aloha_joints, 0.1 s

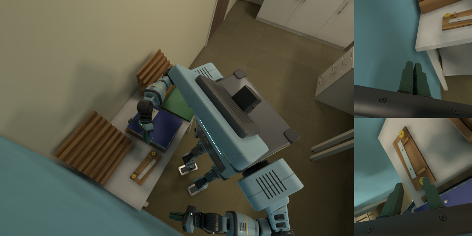R joints 7 56 -12 130 72 -63 32, 341 -228 139, 27 59 -76, 15 -81 -57, 36. L joints -9 39 -13 131 30 -31 140, 372 194 118, 75 -50 -44, -66 -48 -57, 4. Torso joints 497. Base. Camera 400 170 1126, -26 -41 -87, -90 44 6
[-0.163, 0.689, -0.234, 2.288, 0.524, -0.544, 2.435, 0.03, 0.125, 0.984, -0.208, 2.275, 1.256, -1.101, 0.566, 0.33, 0.497, 0.000, 0.000, 0.000]

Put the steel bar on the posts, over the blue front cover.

[-0.162, 0.690, -0.234, 2.287, 0.526, -0.543, 2.435, 0.06, 0.392, 0.881, -0.427, 2.225, 1.143, -1.309, 0.623, 0.33, 0.497, 0.000, 0.000, 0.000]
